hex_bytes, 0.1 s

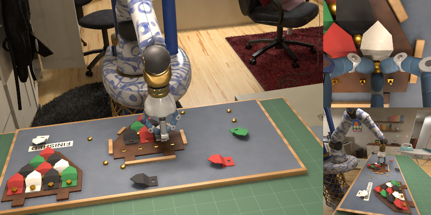R -49 674 1042, -1 100 10, 92 5 -39, 9, tips 0 -12 131, 11 6 131, -10 6 131. Base. Camera 707, -4 49 87, 100 8 0

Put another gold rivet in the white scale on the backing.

7FA7FE813800800800FFF800800800800800800800800800800800800
